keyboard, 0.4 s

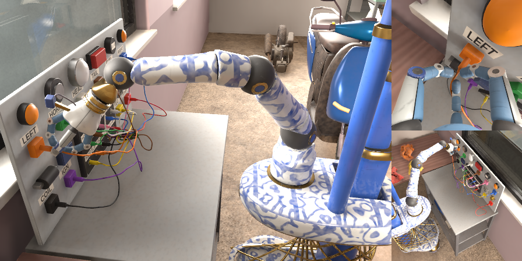R -339 468 692, -67 72 -17, -9 15 98, 17, tips 0 -15 133, 13 7 133, -17 8 132. Base. Camera 742, 0 51 86, 100 -1 0

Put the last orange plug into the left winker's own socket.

> d42 r20 w5 z3 thumb 0 -3 0 index 3 2 0 middle 1 1 0
